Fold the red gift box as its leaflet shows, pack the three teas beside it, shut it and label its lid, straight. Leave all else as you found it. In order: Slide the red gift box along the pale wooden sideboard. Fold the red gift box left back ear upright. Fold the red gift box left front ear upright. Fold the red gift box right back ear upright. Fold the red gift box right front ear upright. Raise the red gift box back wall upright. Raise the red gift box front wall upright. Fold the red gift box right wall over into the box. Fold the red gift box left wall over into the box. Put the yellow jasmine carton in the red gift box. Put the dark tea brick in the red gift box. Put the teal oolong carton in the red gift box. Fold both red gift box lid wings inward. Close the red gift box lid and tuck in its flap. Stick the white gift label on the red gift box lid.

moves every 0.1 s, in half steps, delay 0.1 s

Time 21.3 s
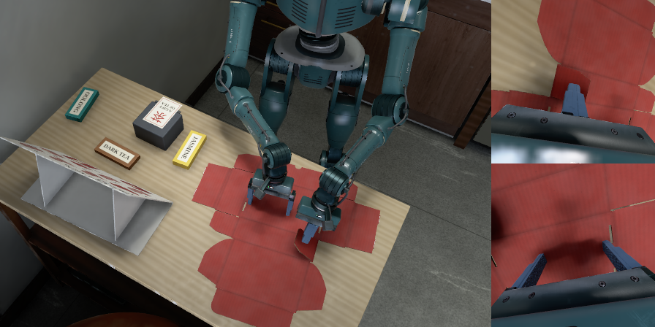C555 R523828439495598482405501531108e495774516 L547824410476593471405484528000e605770485

L492534502
L496520500
L498500499
L498464499
L501424498501500498500
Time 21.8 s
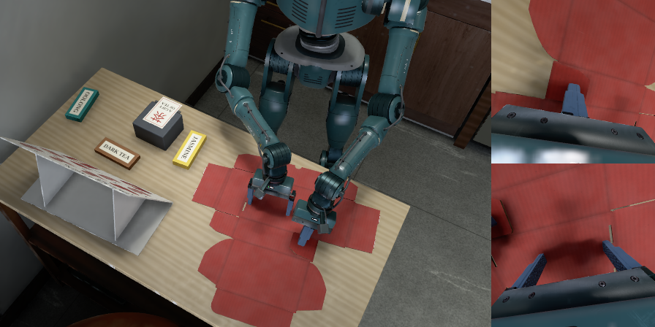C555 R523828439495598482405501531108e495774516 L546828410476593471405484528000e604770486

L517406496499498494500
L535416496498498492500
L563448505498496492500
L589478514499496490500
L603500521498496489500e585522516
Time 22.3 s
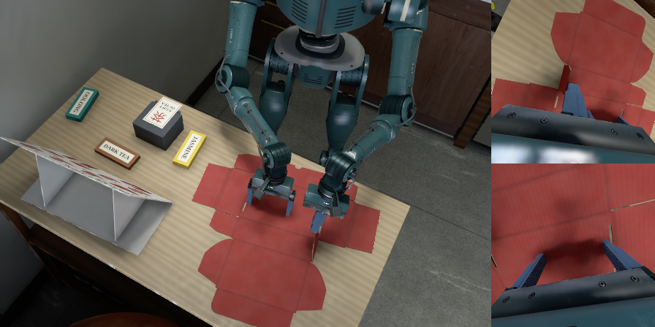C555 R523828439495598482405501531108e495774516 L558808412483593469404491526000e615770484

L605504522498496489500
L600510528499496487500
L592512535500496488500
L576520548504498493500
L561528565508498495500
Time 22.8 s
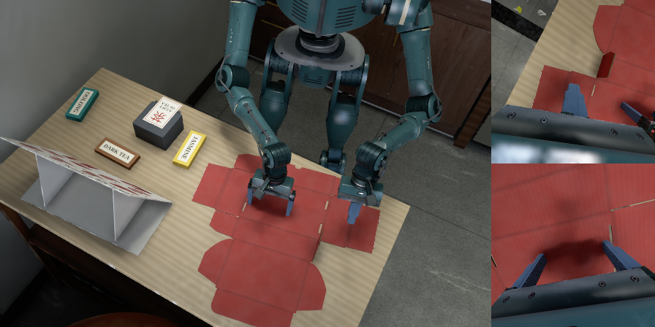C555 R523828439495598483405501531108e495774516 L582810421492594468403500523000e636775492

L548536581512500496500
L540540587512500496500
L537542590514500497500
L534544588514500497500
L525550565
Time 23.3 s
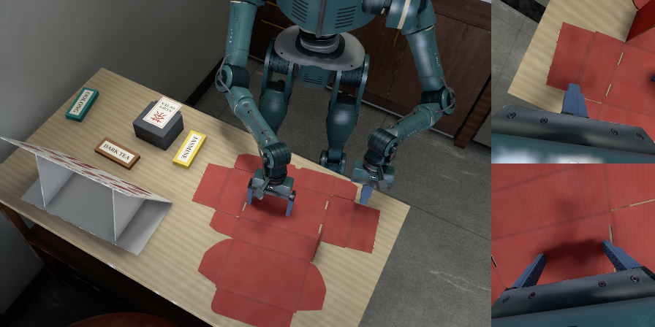C555 R523828439495598482405501531108e495774516 L592818441495597476403500523000e647780503

L514558537506500499500
L506554516
L502544504
L498526499
L499514497
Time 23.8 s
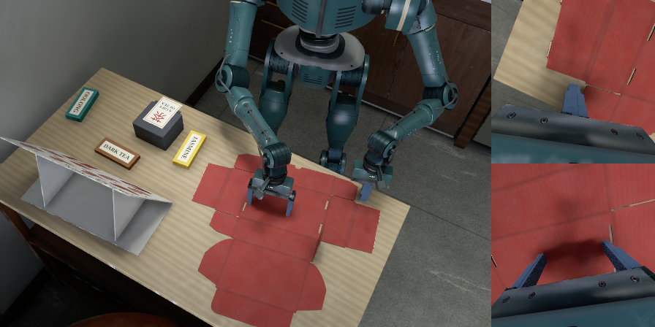C555 R523828439495598482405501531108e495774516 L595830449495598479403500523000e652783511

hold
hold
L491504504
L483500508
L480498509
L485496505
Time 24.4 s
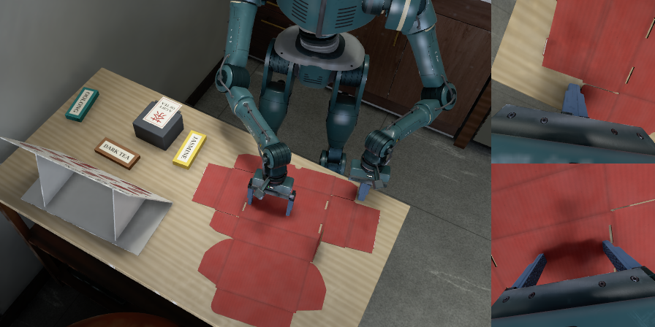C555 R523828439495598482405501531108e495774516 L593830450496598480403500523000e650784511

L490492501501500503500
L493484500502500508500
L493474500503502514500
L488468500504504517500
L482462503504504517500
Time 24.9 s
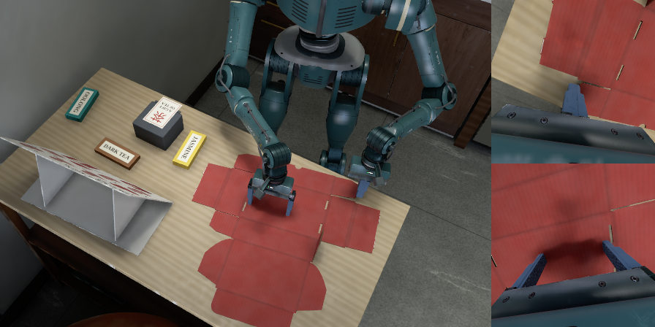C555 R523828439495598482405501531107e495774516 L592825451488598481403493524000e652783511

L475458506503504514500
L463460510
L451466514
L439478518501500503500
L429494521501502506500e461512487
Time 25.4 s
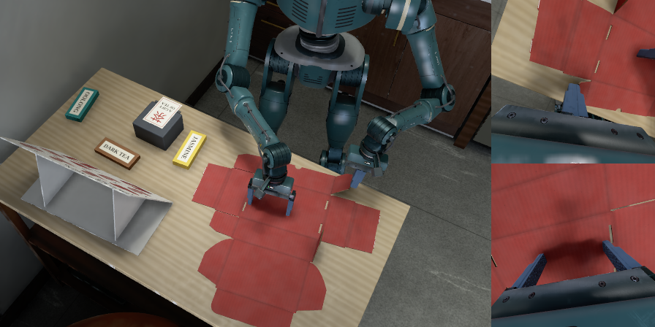C555 R523828439495598482405501531107e495774516 L583815453483597482404487525000e647783508

L424512523503502507500e459514493
L429518519501500506500
L439524518
L448536514501500503500
L460544510
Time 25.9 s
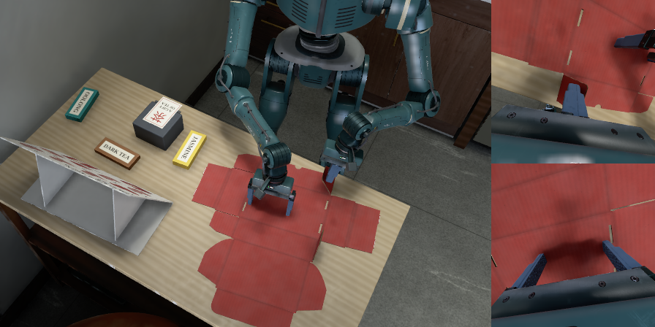C555 R523828439495598482405501531107e495774516 L567819458479596483405484525000e639786507

L472546506
L483540504
L492534502
L497520501
L500500500
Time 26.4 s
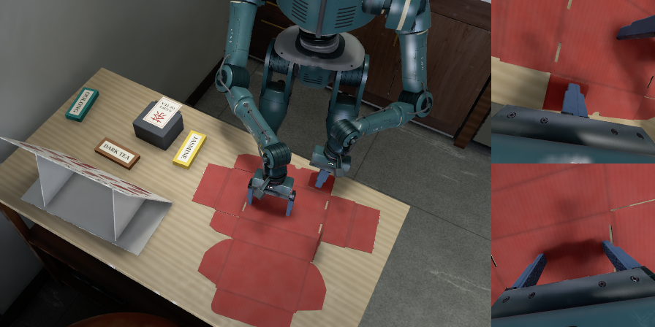C555 R523828439495598482405501531107e495774516 L562828460479596483405483525000e634789510

L500466500
L500428500501500498500
L508404495500500496500
L516410494500500493500
L513442494
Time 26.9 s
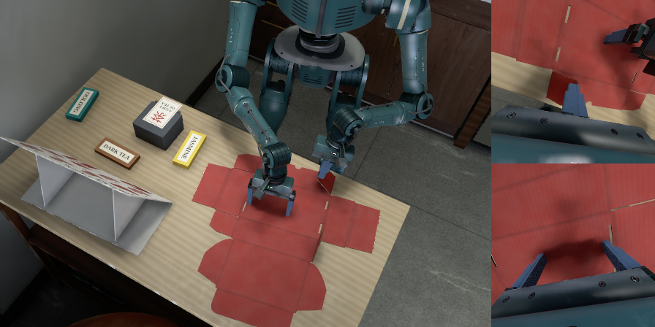C555 R523828439495598482405501531107e495774516 L563811460481597483404486525000e633786504

hold
L501500498
hold
hold
hold
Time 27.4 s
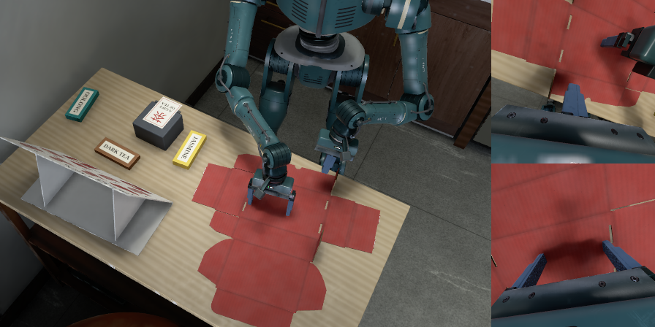C555 R523828439495598482405501531107e495774516 L564808459482597483404487525000e633785503

hold
L499504497
hold
hold
hold
R496490502502500501460 L485506479499500497540
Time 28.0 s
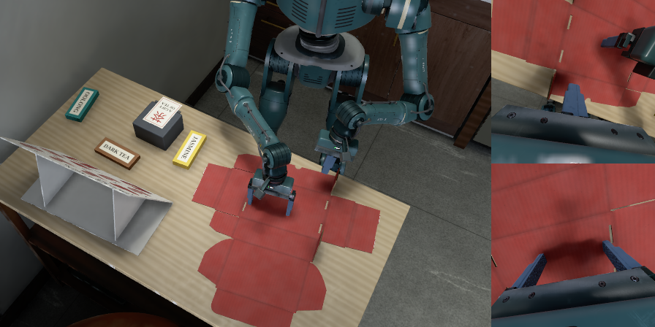C555 R523828439495598482405501531107e495774516 L564809459482597483404487525000e633785503

R492466502502500501460 L470512457500502493540
R476460497499502502460e475488494 L462512448500504493540
R459472493496504502460 L463512450500504493540
R443488490496504502460 L465512451498504492540
R435496490496502502460 L463514450498504492540
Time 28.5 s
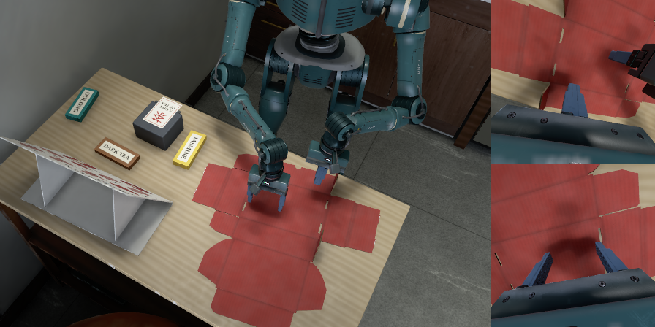C555 R517822438494598482405500532073e489772516 L556812449487598484404492527000e621781495

R433500490496502502460 L463514450500504493540
R434500491494504501460 L463514453500502493540
R434500489493504503460 L467516458500502493540
R434500489493504503460 L473522464500502493540
R433500490496504502467 L483528475498502496540
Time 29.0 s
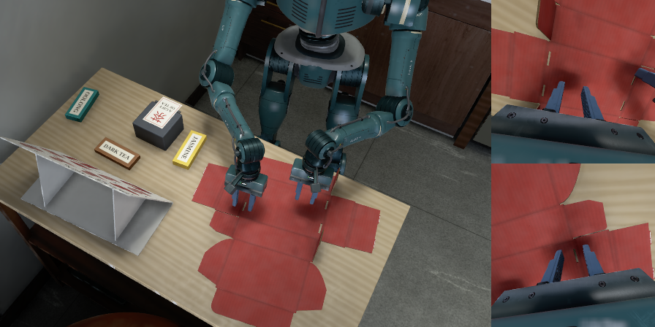C555 R500821435491597477406500535028e481771519 L547816436494599484405499530041e608774489

R433500490494504501500 L490530486498502499540
R434498489494502501500 L494534494500500500540
R435500490494504501500 L498538496500500500537
R438502489495504504500 L500540500
R446508492495502504500 L500540500499500502526
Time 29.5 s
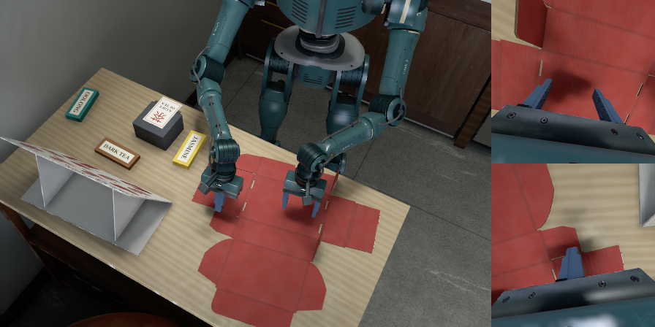C555 R484821433490596474407500537000e475770521 L545823433495599484405501531082e606774489

R463520495496502502500 L500536500
R479532499 L500532500
R494536498 L500520500
R498532499
R499524497
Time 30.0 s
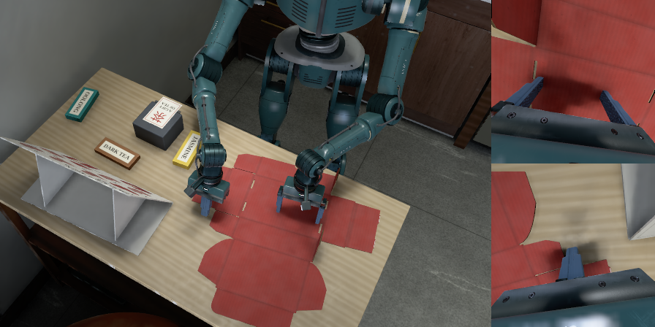C555 R476826432488595471408500539000e474770522 L545830433496598483405501531108e605775491

R501514498
hold
hold
R507504493
R513500487
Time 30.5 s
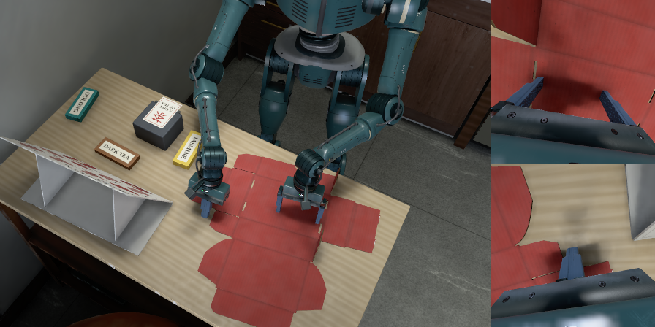C555 R476828432487595471408499539000e475770521 L545830433496598482405501531108e605775491

R517498485
R515498491
R508492495499500497500
R505486496498498492500
R508476495494496487500
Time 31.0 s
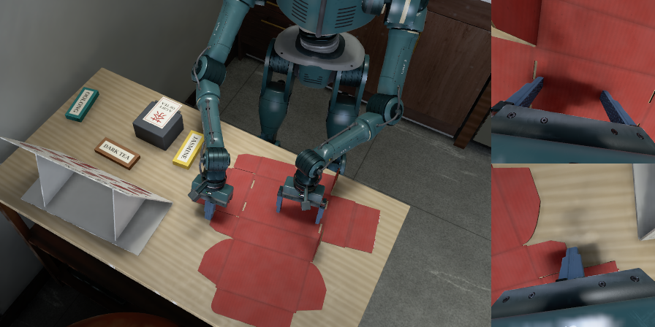C555 R478827430488595471408501539000e477770520 L545830433496598483405501531108e605775491

R510468495494494484500
R517462492495494485500e482494505
R525460490496496488500e489492498
R537460486e501490491
R551464480
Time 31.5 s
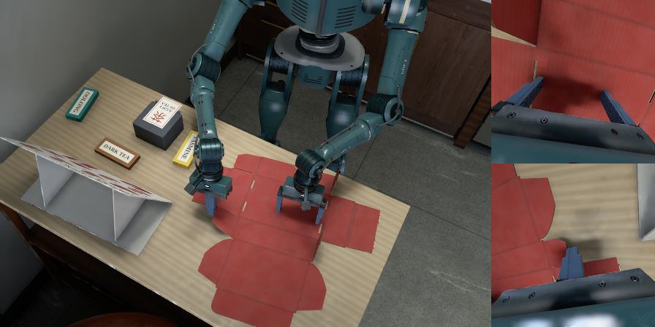C555 R481818429499594467407512535000e473769521 L545830433496598483405501531108e605775491

R563478476498498496500
R570494476499498494500
R574512476499498494500
R571524474499498494500
R562526478
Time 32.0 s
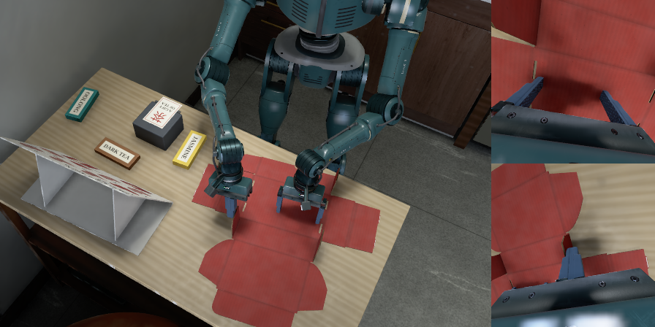C555 R497814424503594465407515534000e480767516 L545830433496598483405501530108e605775491

R554536482
R541544488
R527546491
R516542494
R508534495
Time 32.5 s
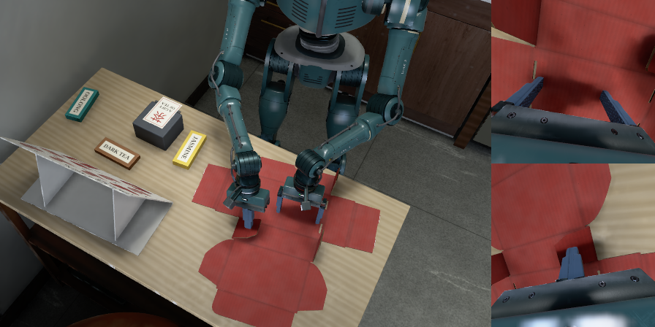C555 R508825420504594465407517534000e491767512 L545830433496598483405501530108e605775491

R502520497
R501502498
R499466497
R498424499502500501500
R485404505502502504500
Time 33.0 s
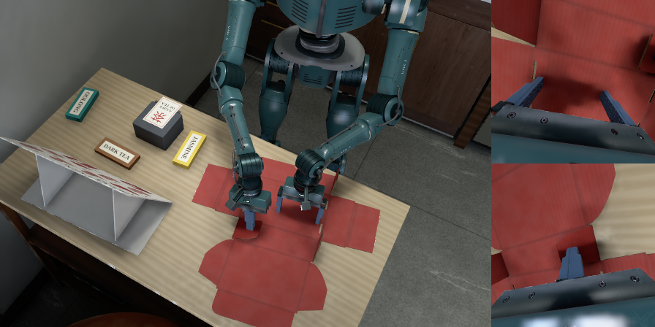C555 R509819420504594465407516534000e490767512 L545830433496598483405501530108e605775491

R472416518503502507500
R451450540504504509500e446504522
R437480562505504510500e434518541
R428500575507504512500
R429504578505504510500
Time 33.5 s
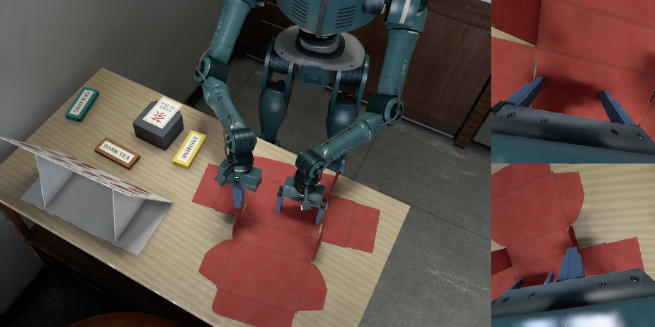C555 R496806432495595468407507537000e476769519 L545830433496598483405501530108e605776491

R435508580505504510500
R445512583506504509500
R467520586507502504500
R489528588509502501500
R509536594511500498500
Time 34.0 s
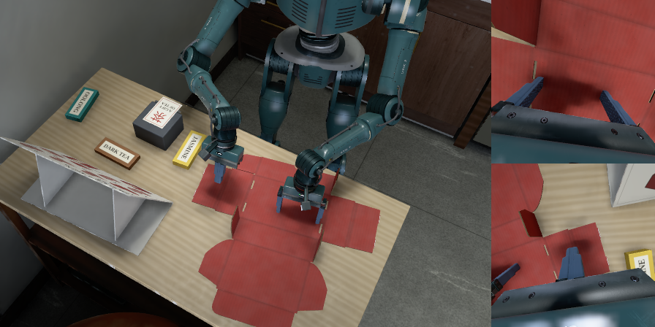C555 R486810455488596473408500539000e463775536 L545830433496598483405501530108e605776491

R521538594509500496500
R525542594509500496500e480518565
R524544589509500496500
R516552567
R512558541504500498500
